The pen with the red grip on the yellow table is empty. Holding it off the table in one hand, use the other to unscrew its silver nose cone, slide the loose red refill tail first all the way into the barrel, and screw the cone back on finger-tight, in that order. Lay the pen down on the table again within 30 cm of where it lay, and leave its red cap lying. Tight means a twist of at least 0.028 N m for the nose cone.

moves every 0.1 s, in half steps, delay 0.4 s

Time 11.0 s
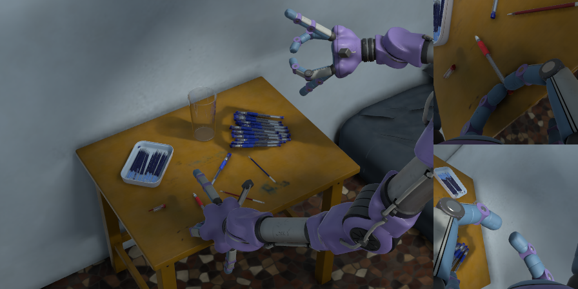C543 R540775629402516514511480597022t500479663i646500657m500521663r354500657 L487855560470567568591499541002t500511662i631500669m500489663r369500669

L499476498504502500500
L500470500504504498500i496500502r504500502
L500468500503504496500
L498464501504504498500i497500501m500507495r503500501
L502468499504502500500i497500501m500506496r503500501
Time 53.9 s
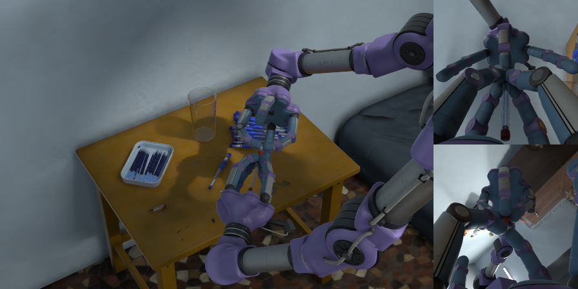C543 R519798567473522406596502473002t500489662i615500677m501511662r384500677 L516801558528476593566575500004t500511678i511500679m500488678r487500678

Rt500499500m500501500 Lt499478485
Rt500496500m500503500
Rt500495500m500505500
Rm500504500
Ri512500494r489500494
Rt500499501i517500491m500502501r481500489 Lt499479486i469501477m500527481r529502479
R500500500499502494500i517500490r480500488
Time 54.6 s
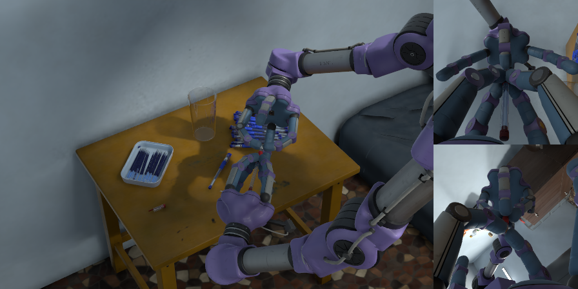C543 R519798567473522406596502473005t500488662i615500677m500512662r384500677 L516801558528476593566575500004t500511678i511500679m500488678r488500678

R500500500489508463500i516500489r482500488
R500500500478516427500i515500489r489500492
R498498501473520410500i511500491r492500494
R500500500474522407500i506500495r496500496
R500500500475522409500
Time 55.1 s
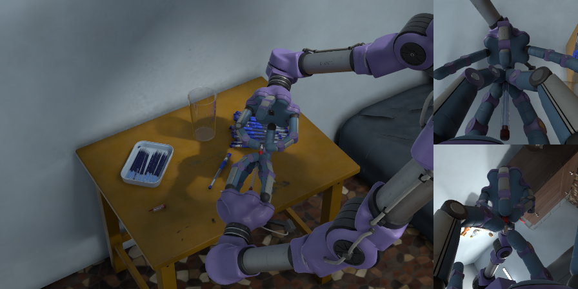C543 R519798567473522406596496472013t500483663i632500668m500516663r365500666 L516800558528476593566575500004t500511678i511500679m500488678r487500678

R502500499475522409500i505500496
R500500500472522408500
R500500500472522408500i503500497r497500497
R500500500472522408500r497500498
R500500500473520410500r494500495
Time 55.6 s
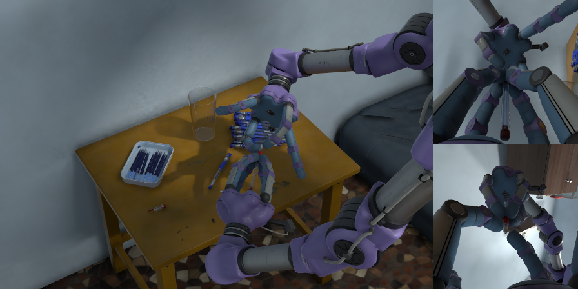C543 R519798567473522406554423466013t500483663i642500661m500516663r358500661 L516800558528476593566575500004t500511678i511500679m500488678r487500678

R500500500473520410500r495500496
R500498500472522408500r496500496
R501500497474522407500r498500498
R500500500475520409500
R500500500473520410500
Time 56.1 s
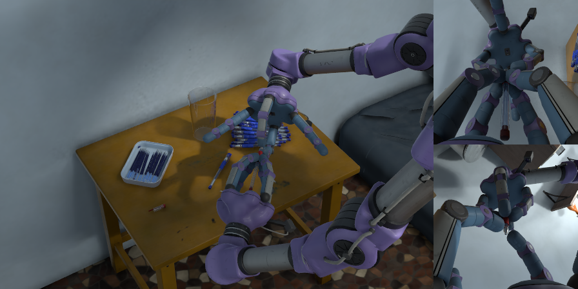C543 R519798567473522406470406486013t500483663i646500657m500516663r357500660 L516801558528476593566575500004t500511678i511500679m500488678r487500678

R500500500472522408500
R500500500472522408500
R500500500473522410500
R500500500473522410500
R500500500472522408500
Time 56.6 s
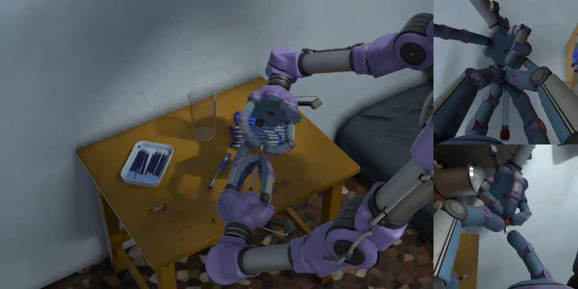C543 R519798567474522406412454513013t500483663i646500657m500516663r354500657 L516801558528476593566575500004t500511678i511500679m500488678r487500678

R500498500472522408500
R500498500473520410500
R502500499473520410500
R500500500474522407500
R502502499474522407500
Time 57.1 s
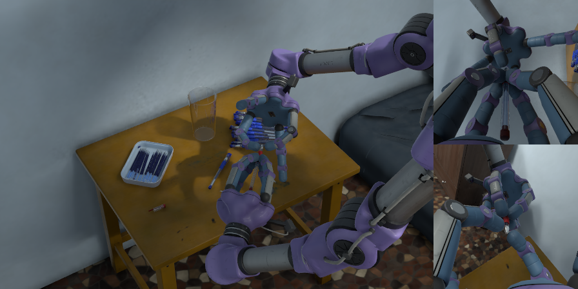C543 R519798567473522406415540534013t500483663i646500657m500516663r354500657 L516801558528476593566575500004t500511678i511500679m500488678r487500678

R500500500473522410500
R498500501473522410500
R500500500472522408500 Lt499479486m500527482r529501480
R500500500472522408500 Lt499479486
R500500500475520409500 Lt499479486
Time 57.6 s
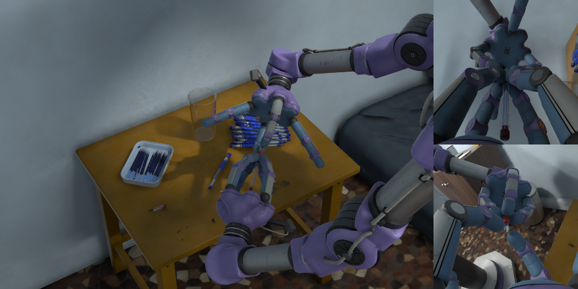C543 R519798567474522406484595527013t500483663i646500657m500516663r354500657 L516800558528476593566575500004t500511678i511500679m500488678r487500678

R500500500476520415500 Lt499479485
R500500500480516431500 Lt499479485
R502500499485512451500 Lt499479486
R498498501493506474500
hold
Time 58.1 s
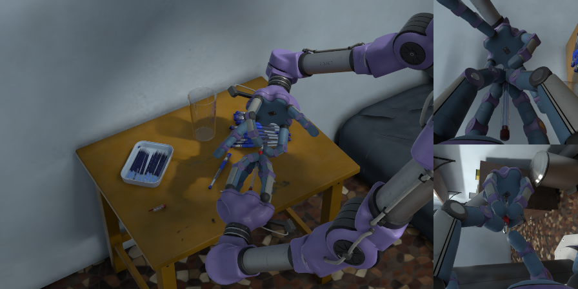C543 R519798567474522406565576500013t500483663i646500657m500516663r354500657 L516800558528476593566575500004t500511678i511500679m500488678r487500678

R500500500 Lt499479486
Lt499479486
Lt499479486
Lt499479486
Rt500505500m500495500 Lt499479486
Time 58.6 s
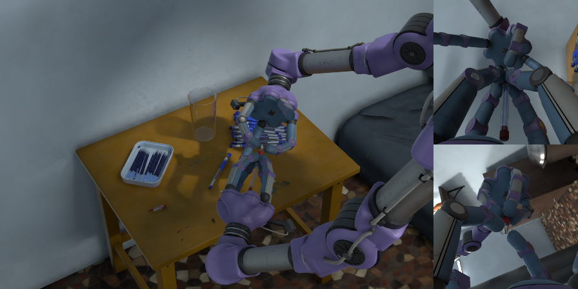C543 R519798567474522406588545486013t500483663i646500657m500516663r354500657 L516801558528476593566575500004t500511678i511500679m500488678r487500678

Lt499479486
Rt500505500m500495500 Lt499479486
Rt500505500m500495500 Lt499479486
Rt500499500m500498500 Lt499479486
Rt500501498i499500501m500497497r501500501 Lt499479486
Rt500503496i493500506m500494494r506500505 Lt499479486m499527481
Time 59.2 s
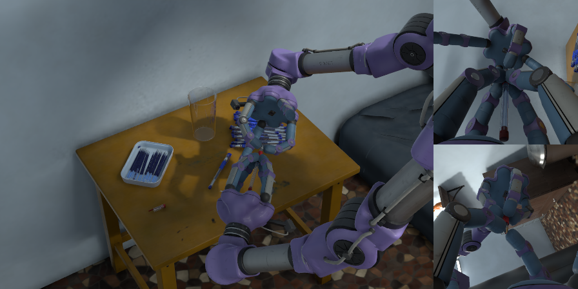C543 R519798567474522406588545486006t500488663i646500657m500513663r354500657 L516801558528476593566575500004t500511678i511500679m500488678r487500678

Rt500506496m500493494r507500506 Lt499479486
R500500500502498508500i492500506r508500506 Lt499479486
R500500500507494526500i492500506r508500506 Lt499479486
R500500500514488550500i492500506m500494496r508500506 Lt499479486r529502479
R502500499521484571500i492500505r508500505 Lt499479486
R500500500524480585500i492500505r508500505 Lt499479486
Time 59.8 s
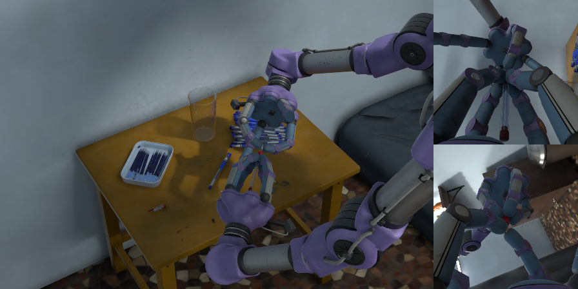C543 R519798567474522406588546486002t500489662i640500662m500510662r359500662 L516801558528476593566575500004t500511678i511500679m499488678r487500678

R500500500527478590500i492500505r508500505 Lt499479486
R497498499528478592500i492500505r508500505 Lt499479486
R501500497526478593500i491500505r509500505 Lt499479486
R500500500526478593500 Lt499479486
R500500500525478591500 Lt499479486
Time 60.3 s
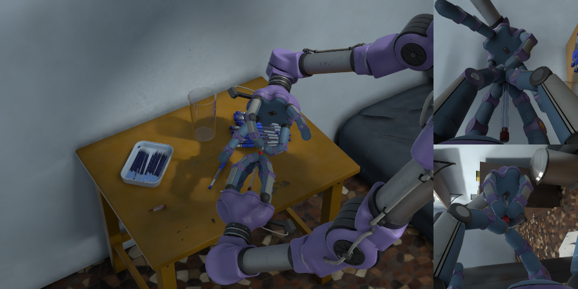C543 R519798567474522406548588507002t500489662i628500670m500510662r371500670 L516801558528476593566575500004t500511678i511500679m499488678r487500678

R502500499525478591500i496500501r504500502 Lt499478485i467500475m500529479r531502477
R500500500526480593500 Lt499478485
R499500498528480592500 Lt499478485
R499500498527478590500 Lt499478485m500529480
R499500498527478590500 Lt499477484i466501474m500530478r532501476
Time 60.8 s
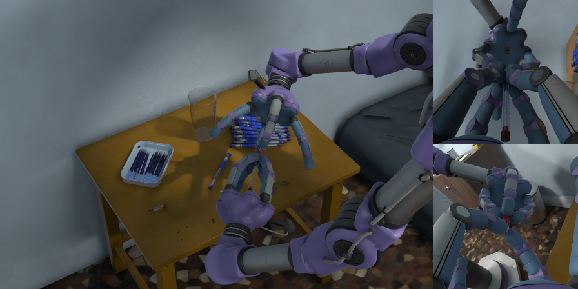C543 R519798567474522406471591529002t500489662i619500676m500511662r381500676 L516800558528476593566575500004t500511678i511500679m499488678r487500678

R500500500526478593500 Lt499474481i462501469m500534474r536501472
R502500499526478593500 Lt499473480i460501467m500536472r538501470
R500500500528478592500 Lt499471479i459500465m500538470r539501468
R500500500528478592500 Lt499472479
R500500500527478590500 Lt498472479
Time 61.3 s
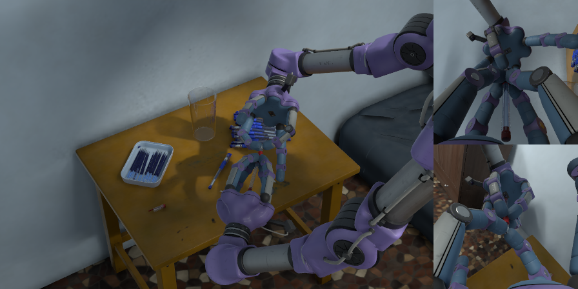C543 R519798567473522406407520531002t500490662i616500676m500511662r384500677 L516801558528476593566575500003t500511678i511500679m500488678r487500678

R500500500527478590500 Lt498472479
R500500500526480593500 Lt498472479
R499500498526480593500 Lt498472479
R500502500528478592500 Lt498472479
R500500500528478592500 Lt498472479i459501465
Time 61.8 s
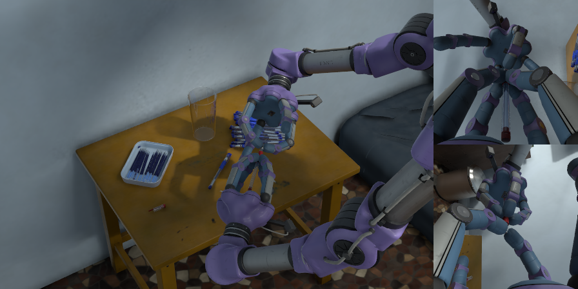C543 R519798567474522406423437507002t500490662i616500676m500511663r384500677 L516801558528476593566575500003t500511678i510500678m500488678r488500678

R500500500527478590500 Lt498472479
R500500500527480590500 Lt498472479
R499500498528480592500 Lt498472479
R499500498526478593500 Lt498472479
R500500500526478593500 Lt498472479
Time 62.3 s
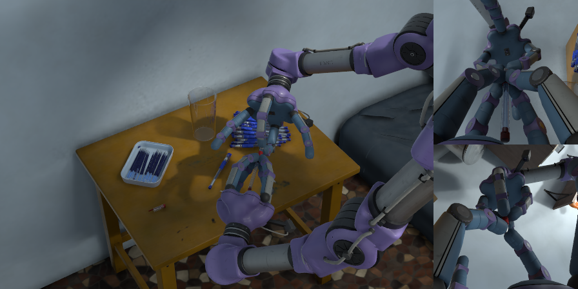C543 R519798567474522406499403478002t500489662i616500676m500511662r384500677 L516800558528476593566575500003t500511678i510500678m500488678r488500678

R500500500527478590500 Lt498472479
R502502499527480590500 Lt498472479
R499500498527480590500 Lt498472479
R500500500521484571500 Lt498472479
R500500500510492535500 Lt498472479
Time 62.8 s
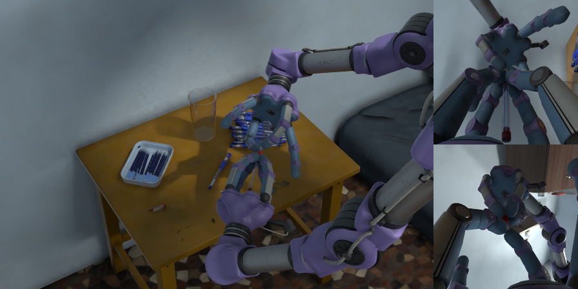C543 R519798567474522406570438466002t500489662i616500676m500511662r384500677 L516800558528476593566575500003t500511678i510500678m500488678r488500678

Lt498472479
R500500500500500500500 Lt498472479
Lt498472479
Rt500502499m500497498 Lt498472479
Rt500500499m500499500 Lt498472479
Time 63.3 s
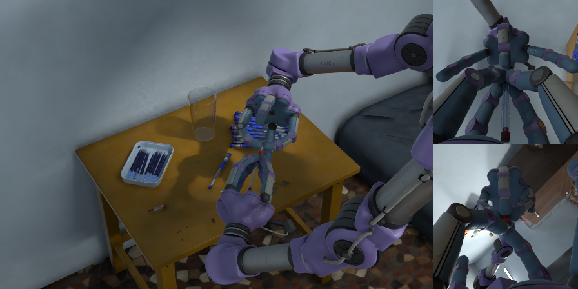C543 R519798567473522406596501473002t500489662i616500676m500511662r384500677 L516801558528476593566575500003t500511678i510500678m500488678r488500678

Rt500498500m500502500 Lt498472479
Rt500496500m500505500 Lt498472479
Rt500496500 Lt498472479
Ri502500499m500504500r498500499 Lt498472479
Rt500498500i514500493r486500492 Lt498472479
Ri521500489r480500488 Lt498472479
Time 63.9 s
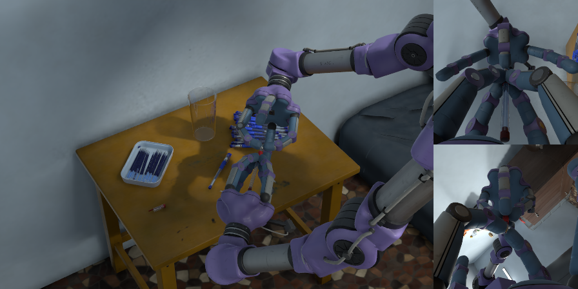C543 R519798567473522406596501473004t500488663i616500676m500512663r384500677 L516801558528476593566575500003t500511678i510500678m500488678r488500678

R500500500494504481500i517500490r478500486 Lt498472479
R500500500483512443500i515500489r485500489 Lt498472479
R500500500475520418500i511500491r490500492 Lt498472479
R500500500475522409500r494500495 Lt498472479
R502500499474522407500 Lt498472479
